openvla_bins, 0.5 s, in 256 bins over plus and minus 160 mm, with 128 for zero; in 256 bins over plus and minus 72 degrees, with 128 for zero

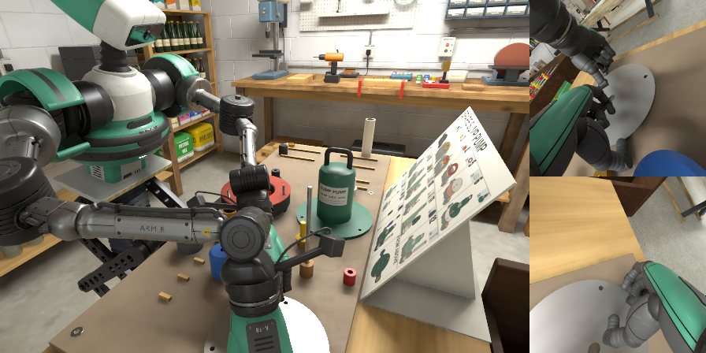R 13 278 390, -1 78 62, 20 61 -77, 26, tips 16 19 106, 16 77 107, 6 43 74, -10 40 66, -21 39 60. L -10 222 509, 6 96 27, -18 -26 95, 26, tips 16 -18 106, 17 -75 107, 6 -43 74, -10 -40 66, -22 -39 60. Base. Camera 1254, -3 -90 -43

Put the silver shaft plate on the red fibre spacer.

127 124 135 128 128 128 39 128 128 128 128 124 128 128 128 128 128 128 128 128 128 128 130 131 121 129 128 128 40 129 127 127 128 128 128 128 128 128 128 128 128 128 128 128 128 128 128
